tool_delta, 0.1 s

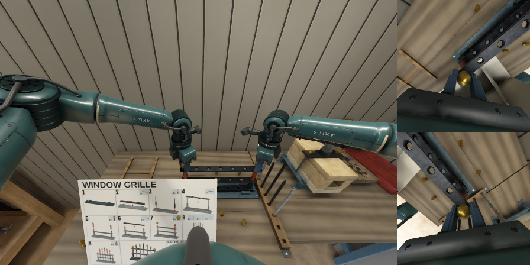R 239 428 344, 0 100 0, 43 0 90, 27. L -58 427 342, 0 100 0, 57 0 -82, 27. Base. Camera 620, 0 60 80, 100 0 0

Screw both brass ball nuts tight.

R500500499500500556491 L500500500500500555491 B500500500
